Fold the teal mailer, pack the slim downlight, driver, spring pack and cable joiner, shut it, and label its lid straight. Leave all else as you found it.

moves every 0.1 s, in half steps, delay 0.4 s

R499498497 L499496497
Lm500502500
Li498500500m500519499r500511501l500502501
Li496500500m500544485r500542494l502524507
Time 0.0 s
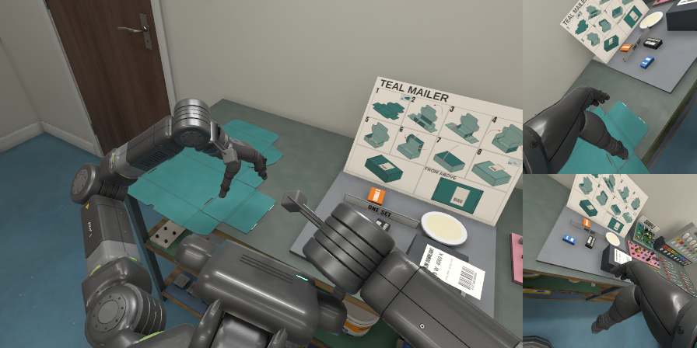C540 R545618318500600500580500560096t515488623i521606624m504606625r487607622l472604602e574580241 L495630390500600500420500440096t515512623i521394624m504394625r487393622l472396602e412627381

Li495500500m501556462r502564467l506554496
Lm502542456r503552448l507562468
L499498497i498500500m502518468r502524453l504538454
Ll502512463
Lm501501494l500499483
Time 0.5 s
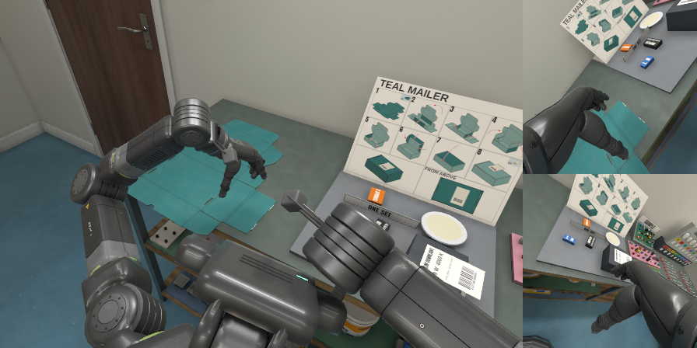C540 R545618318500600499580500560096t515488623i521606624m504606625r487607622l472604602e574580241 L495629390500600500420500440086t515512623i518395624m504427618r487422620l473410608e413627381

Lm500500495r500500498
Rm500498500 Lr500500499
Ri498500500m500481499r500489501l500498501 Ll501500499
Ri496500500m500456485r500458494l502476507
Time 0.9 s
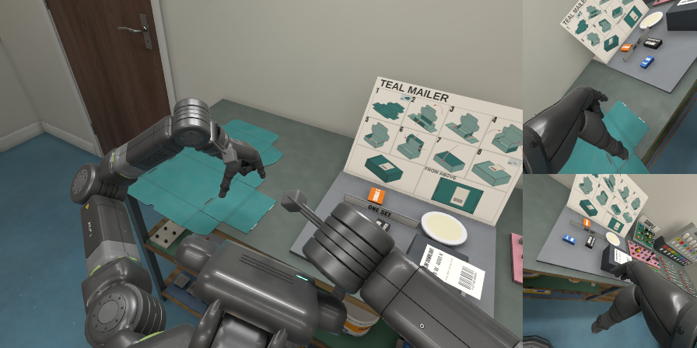C540 R545618318500600499580500560096t515488623i521606624m504606625r487607622l472604602e574580241 L495629390500600500420500440072t515512623i516395624m506456578r490460568l478461563e412627381

Ri495500500m502444462r502436467l506446496
Rm502458456r503448447l507438468
Ri498500500m502482468r502476456l504462454
Rm501496486l502488462
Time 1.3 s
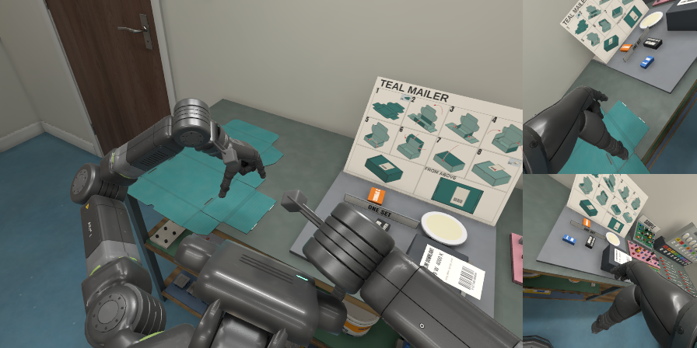C540 R545618318500600499580500560096t515488623i520606624m504595625r487600622l472603603e574580241 L495630390500600500420500440072t515512623i516394624m506456574r490460567l479461560e412627381

Rm500499494l500500484
Rm500500496r500501495l501500494
R498492496m500500497r500500498 L499490497
R497478493501500498500r500500498e501494505 L499476495501500498500e500488500
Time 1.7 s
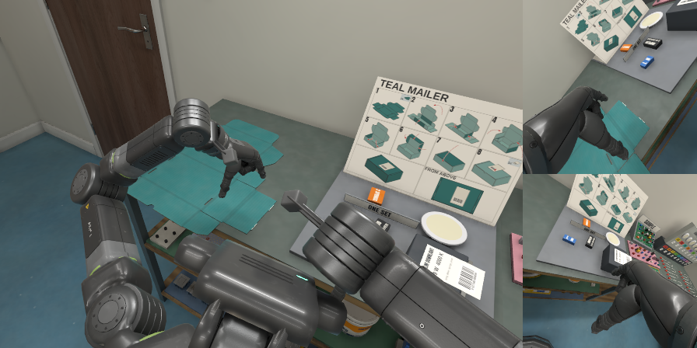C540 R545618318500600500580500560071t515488623i516604624m506544580r490540572l478538570e574580241 L495630390500600500420500440072t515512623i516394624m506456574r490460567l479461560e412627381

R495460492r500500498e500484507 L497460493e498470496
R494448494503500499500r500500498e498472503 L495448492e499458495
R496442495e493466500 L496440495503500499500e504454498
R499446497e491464499 L499446497e504458498
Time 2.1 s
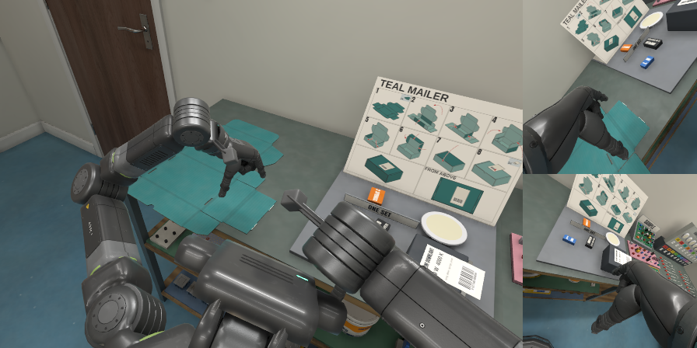C540 R544617318500600499580500560072t515488623i516605624m506544575r490540568l479539560e574580241 L495629390500600500420500440072t515512623i516394624m506456574r490460567l479461560e413627381

R501456498e492464498 L501456498e500458496
R501456498e490460497 L501456498e499456495
R501452498e489458496 L499450497e499452495
R499456497e490460494 L499454497e497454493
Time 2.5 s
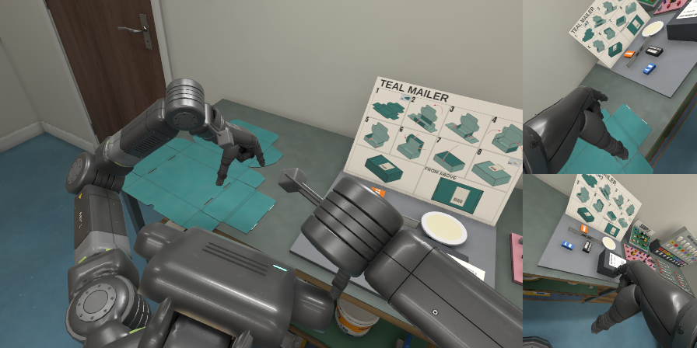C540 R543606317501600501580499560072t515488623i516605624m506544575r490540566l479539559e574574241 L494618389501600501420502440072t515512623i516394624m506456574r490460567l479461560e413620381

R501462498e491464495 L501460498500500500500e497460493
R503460499e490464497 L503460499e500460496
R503460499e490464497 L501460498e503462495
R502462497e492466498 L501460498e503466495
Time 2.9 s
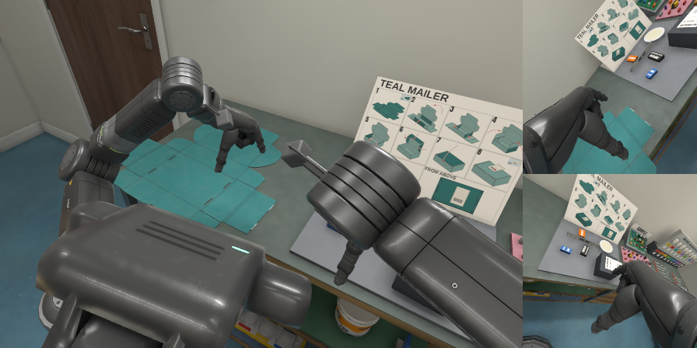C540 R544597317501600501580499560072t515488623i516605624m506544575r490540566l479539559e572566240 L494608389501600501420501440072t515512623i516394624m506456574r490460567l479461560e413610380

R502462497500500500500e492464498 L501462498499500502500e503464495
R503468499e492466498 L503468499e500464493
R503482499499500502500e497480501 L503480499e502480497
R503494499e500496504 L503494499e505498499
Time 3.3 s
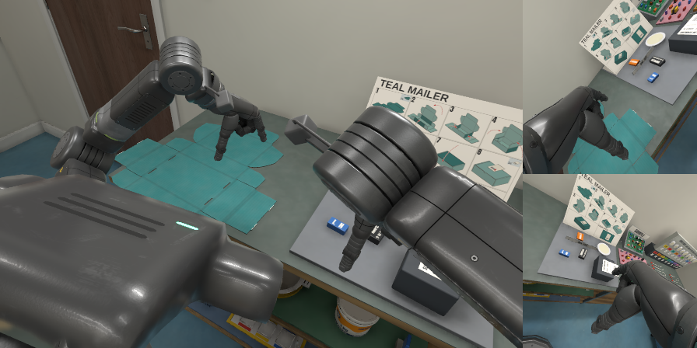C540 R544589317501600500580499560072t515488623i516605624m506544575r490540566l479539559e570559239 L494601389501600501420501440072t515512623i516394624m506456574r490460567l479461560e413602379

R503500499
hold
hold
hold
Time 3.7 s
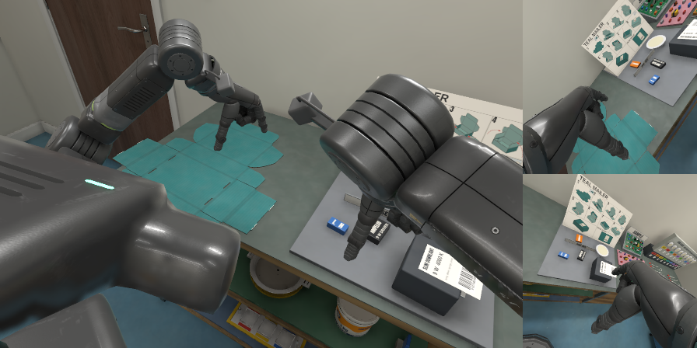C540 R544584317500600500580500560072t515488623i516605624m506544575r490540566l479539559e569552238 L495596390500600500420500440072t515512623i516394624m506456574r490460567l479461560e414596378

hold
B499502501
B498508504
B497516509
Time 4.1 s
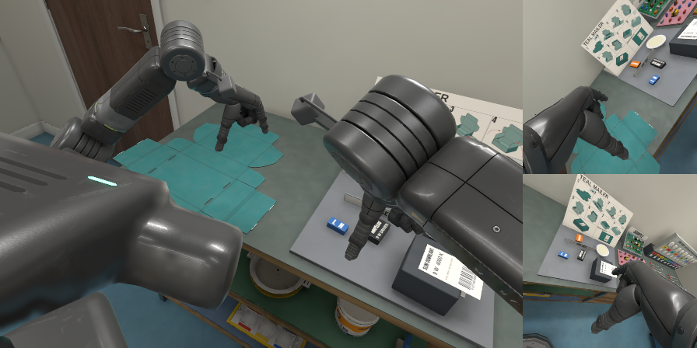C540 R545585318500600500580500560072t515488623i516605624m506544575r490540566l479539559e569553238 L495596390500600500420500440072t515512623i516394624m506456574r490460567l479461560e414597378

B496524513
B494532516
B492538519
B491543523
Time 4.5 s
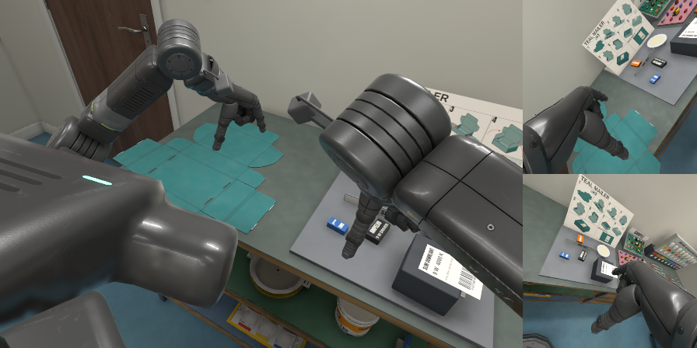C540 R543585319500600500579500561072t515488623i516605624m506544575r490540566l479539559e568553240 L493596391500600500420500439072t515512623i516394624m506456574r490460567l479461560e413597378

B490548526
B489553528
B488556529
B488557530
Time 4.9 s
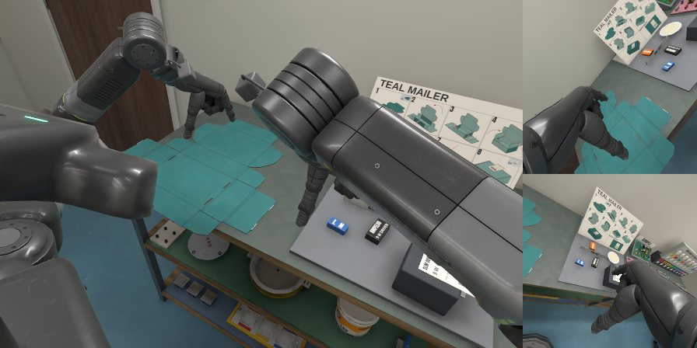C540 R527585334500600500576500565072t515488623i516605624m506544575r490540566l479539559e558553254 L473596403500600500424500435072t515512623i516394624m506456574r490460567l479461560e396597385

B487559531
B487561533
B487561532
B488558531
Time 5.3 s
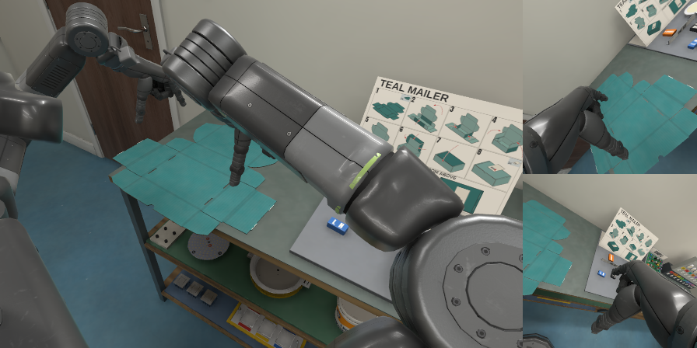C540 R501584355500600500570500571072t515488623i516605624m506544575r490540566l479539559e539553277 L441596419500600500430500429072t515512623i516394624m506456574r490460567l479461560e367597394

B488556530
B489552527
B490549525
B491544523
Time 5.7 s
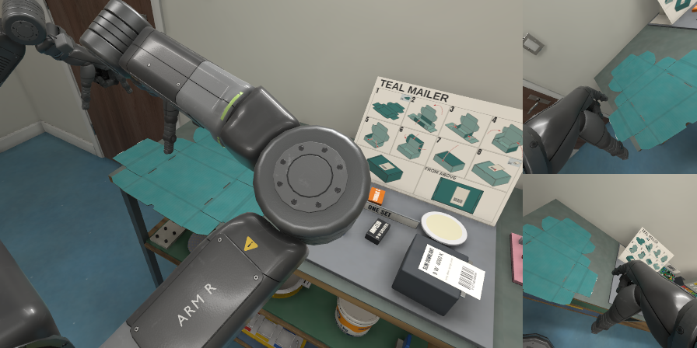C540 R469584376500600500563500578072t515488623i516605624m506544575r490540566l479539559e515553302 L403596434500600500437500422072t515512623i516394624m506456574r490460567l479461560e332597401

B492538521
B493531517
B495524513
B497517509
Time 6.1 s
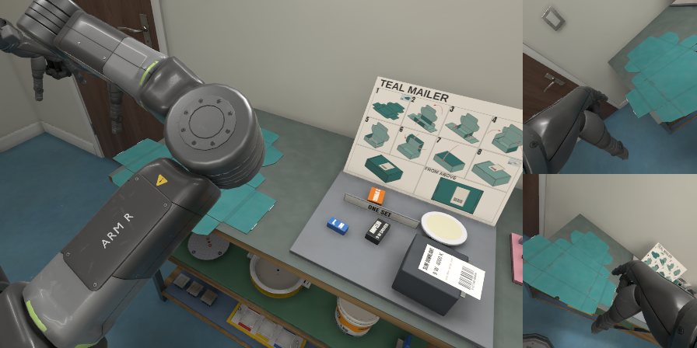C540 R441584391500600500556500583072t515488623i516605624m506544575r490540566l479539559e492553322 L370596443500600500444500417072t515512623i516394624m506456574r490460567l479461560e302597406

B498510505
hold
hold
hold
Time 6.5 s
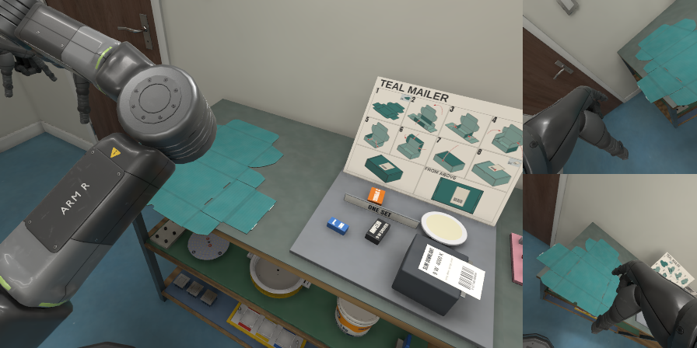C540 R424584399500600500552500585072t515488623i516605624m506544575r490540566l479539559e477553333 L351596447500600500448500415072t515512623i516394624m506456574r490460567l479461560e282597406

hold
hold
hold
hold
